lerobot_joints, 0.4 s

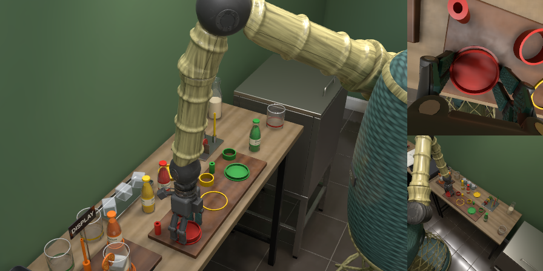R joints 123 -15 0 116 54 -9 -16, 611 -131 879, 0 0 -100, -41 -91 0, 80. Torso joints 793. Base. Camera 463 911 1946, 8 -82 -57, -100 -9 0
{"j1.pos": 122.5, "j2.pos": -14.7, "j3.pos": 0.4, "j4.pos": 115.9, "j5.pos": 53.7, "j6.pos": -9.2, "j7.pos": -16.2, "grip.pos": 71, "t1.pos": 792.9, "forward.pos": 0.0, "left.pos": 0.0, "turn_left.pos": 0.0}

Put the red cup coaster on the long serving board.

{"j1.pos": 121.9, "j2.pos": -14.3, "j3.pos": 0.6, "j4.pos": 115.7, "j5.pos": 53.7, "j6.pos": -8.6, "j7.pos": -16.4, "grip.pos": 63, "t1.pos": 793.0, "forward.pos": 0.0, "left.pos": 0.0, "turn_left.pos": 0.0}
